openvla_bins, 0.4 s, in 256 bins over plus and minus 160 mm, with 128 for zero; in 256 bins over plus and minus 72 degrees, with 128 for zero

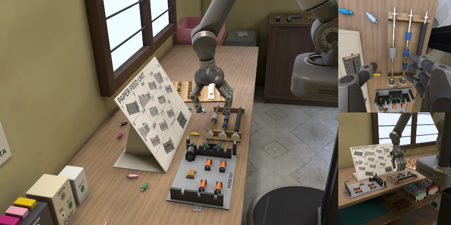R 176 -21 1300, 18 88 43, 95 -4 -31, 83, tips 0 -59 176, 30 48 178, 0 47 178, -30 46 178. Base. Camera 686, -6 -88 -46

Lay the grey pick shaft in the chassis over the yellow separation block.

133 129 146 127 128 128 84 128 139 128 128 117 128 128 117 128 128 117 128 128 128 128
